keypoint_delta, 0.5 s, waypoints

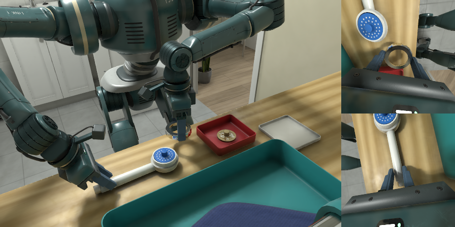R -172 482 447, 45 86 23, 46 0 -89, 24. L 0 452 601, 0 100 0, -17 0 98, 70. Base. Camera 511, -3 56 83, 100 5 0

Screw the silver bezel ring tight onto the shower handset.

R500500500510499480489499521 L464484424503500488500499508 B500500500
